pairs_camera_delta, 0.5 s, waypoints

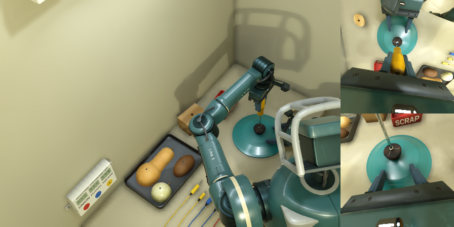R 413 86 1805, -58 16 80, 49 -72 50, 64. L 343 -32 1699, 11 61 78, -59 68 -44, 27. Base. Camera 1552, -11 -61 -78

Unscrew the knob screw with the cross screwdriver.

R: position x=+0 y=+4 z=+5 rotation rx=-0.6 ry=+0.5 rz=-0.3 grip=+1 | L: position x=+0 y=+2 z=+2 rotation rx=-6.8 ry=-36.5 rz=-46.9 grip=-27
